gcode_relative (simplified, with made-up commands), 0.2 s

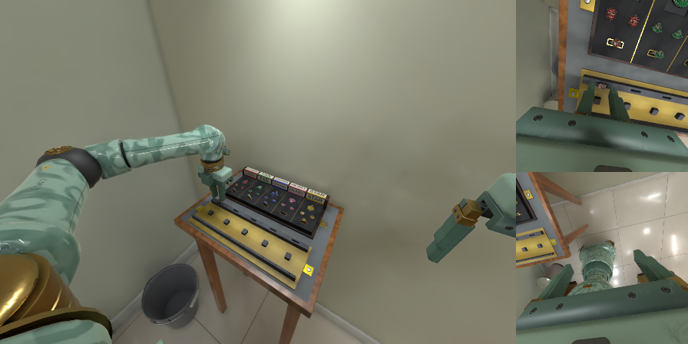R 418 -145 214, 0 0 -100, 0 -100 0, 110. L 484 408 31, 0 0 -100, 0 -100 0, 26. Base. Head 32 34. Camera 173 48 434, 70 45 -55, 54 -84 0

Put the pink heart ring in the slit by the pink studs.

T2 G91 G1 X0.6 Y0.3 Z-5.4
